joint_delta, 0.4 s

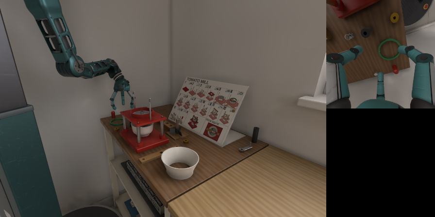R joints -9 9 85 -40 -93 -94, 435 -18 117, -2 -1 -100, -18 98 0, 94, tips 0 -56 153, 48 28 153, -48 28 152. Torso joints 842. Base. Camera -310 -681 420, 84 44 -32, 46 -89 -1

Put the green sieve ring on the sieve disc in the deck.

R435497448501507591512t500495500i505503500m495503500 B500500500
